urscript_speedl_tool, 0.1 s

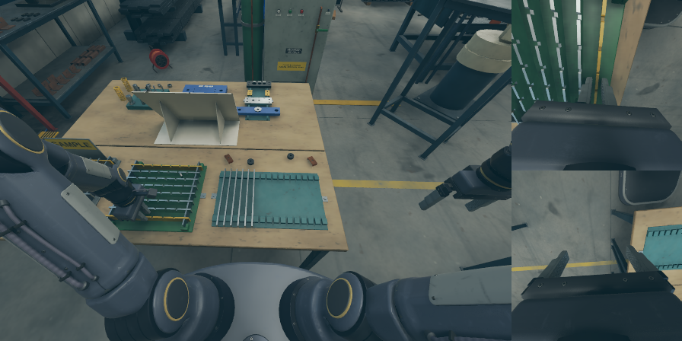R 497 464 234, 0 100 0, -100 0 3, 110. L -396 663 298, 0 100 0, -4 0 -100, 17. Base. Camera 723, 0 80 60, 100 0 0

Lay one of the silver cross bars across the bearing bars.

speedl(in_tool([0.000, 0.000, 0.000, 0.00, 0.00, 0.00]), a=5) # right
rq_move(0) # right
speedl(in_tool([0.124, -0.037, -0.081, 0.01, -0.01, 0.59]), a=5) # left
rq_move(216) # left
set_base([0.000, 0.000, 0.00])
